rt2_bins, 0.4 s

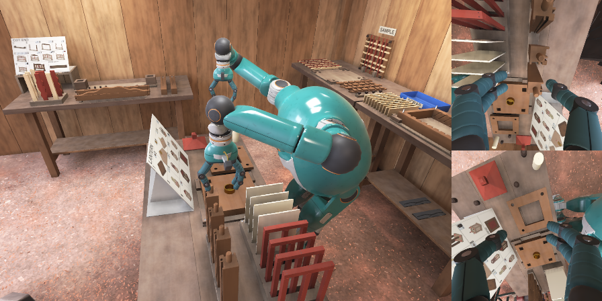R 362 -249 288, 0 1 -100, -96 27 0, 65, tips 0 -42 145, 12 41 147, -12 41 147. L 487 350 260, 0 0 -100, 100 1 0, 64, tips 0 41 146, 12 -40 147, -12 -40 147. Base. Camera 599 964 766, -17 -83 -53, -98 20 -1

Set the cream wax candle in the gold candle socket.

0 127 106 131 126 129 149 123 128 128 128 128 128 128 128 128 128 128 128 128 128 128 128 126 128 128 128 128 128 128 128 128 128 128 128 128
